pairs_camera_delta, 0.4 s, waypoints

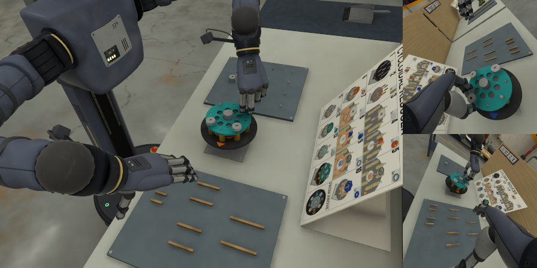R -91 115 610, 10 68 73, 77 -51 37, 96, tips 15 -26 115, 21 119 115, 4 121 117, -12 121 113, -28 117 92. L 120 -77 863, 10 68 73, -5 -73 68, 17, tips 15 -31 124, 24 -63 125, 6 -62 125, -11 -43 56, -22 -42 51. Base. Camera 707, -9 -68 -73

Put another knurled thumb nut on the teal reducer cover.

R: position x=+0 y=+0 z=+0 thumb thumb_x=+0 thumb_y=+0 thumb_z=+0 middle middle_x=+0 middle_y=+0 middle_z=+0 little little_x=+0 little_y=+0 little_z=+0 | L: position x=-1 y=+0 z=+2 rotation rx=+4.0 ry=+27.3 rz=+29.7 grip=-15 thumb thumb_x=+2 thumb_y=-12 thumb_z=-3 index index_x=-1 index_y=+8 index_z=-2 middle middle_x=+1 middle_y=+6 middle_z=-3 ring ring_x=+0 ring_y=+0 ring_z=+0 little little_x=+0 little_y=+0 little_z=+0 | base forward=+0 left=+0 turn_left=+0.0
